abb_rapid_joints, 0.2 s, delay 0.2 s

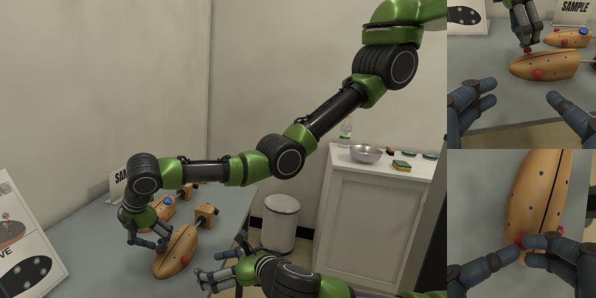R joints -19 46 48 -18 -80 -157, 670 -54 56, -36 -16 -92, -93 13 34, 3, tips 0 -10 130, 12 9 130, -12 10 131. L joints -4 -12 110 67 -74 32, 527 39 83, 78 -46 -42, -51 -86 -1, 59, tips 0 39 145, 12 -37 146, -12 -37 146. Torso joints 576. Base. Camera 527 564 543, -3 -95 -32, -100 1 5
T_ROB_R: MoveAbsJ [-19.4,45.6,48.0,-18.0,-79.8,-157.5], vmax, fine, tool0;
T_ROB_R: g_MoveTo 2.7;
T_ROB_R: Set_thumb [0.0,-10.2,129.5];
T_ROB_R: Set_index [11.5,9.5,130.5];
T_ROB_R: Set_middle [-11.5,9.6,130.5];
T_ROB_L: MoveAbsJ [-3.6,-11.6,110.4,67.0,-73.9,31.8], vmax, fine, tool0;
T_ROB_L: g_MoveTo 58.7;
T_ROB_L: Set_thumb [0.0,38.8,145.2];
T_ROB_L: Set_index [11.5,-36.9,146.0];
T_ROB_L: Set_middle [-11.5,-37.1,146.3];
Set_torso [576.3];
Set_base [0.0,0.0,0.0];

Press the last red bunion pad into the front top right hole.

T_ROB_R: MoveAbsJ [-19.3,44.1,48.1,-18.1,-78.4,-157.1], vmax, fine, tool0;
T_ROB_R: g_MoveTo 3.2;
T_ROB_R: Set_thumb [0.0,-9.7,128.9];
T_ROB_R: Set_index [11.5,9.3,130.6];
T_ROB_R: Set_middle [-11.5,9.3,130.4];
T_ROB_L: MoveAbsJ [-3.6,-11.5,110.4,67.0,-73.9,31.8], vmax, fine, tool0;
T_ROB_L: g_MoveTo 59.0;
T_ROB_L: Set_thumb [0.0,39.0,145.3];
T_ROB_L: Set_index [11.5,-36.8,146.0];
T_ROB_L: Set_middle [-11.5,-36.7,146.3];
